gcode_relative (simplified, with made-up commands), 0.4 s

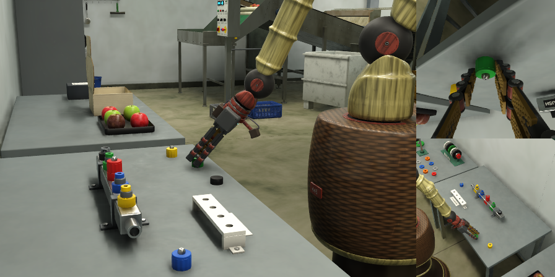R 453 -244 851, 54 -31 -78, 51 86 1, 32. Camera 788 1126 1242, -25 -94 -23, -97 26 0

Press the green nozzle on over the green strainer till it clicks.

G91 G1 X1.8 Y1.8 Z24.4 A0.0 B0.1 C0.5 S22.2
